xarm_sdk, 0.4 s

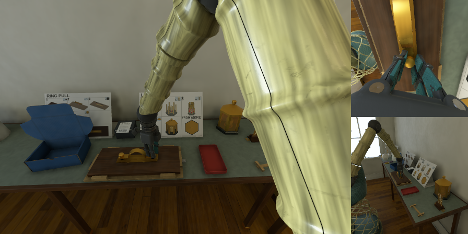R 637 84 838, 1 0 -100, 91 -42 1, 21. Camera 140 -5 1349, 85 -5 -52, -6 -100 0
arm.set_servo_cartesian([637.4, 84.4, 838.2, 179.7, -0.2, 65.1])
arm.set_gripper_position(163)

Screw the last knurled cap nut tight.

arm.set_servo_cartesian([636.7, 83.8, 838.0, 180.0, 0.1, 113.1])
arm.set_gripper_position(277)
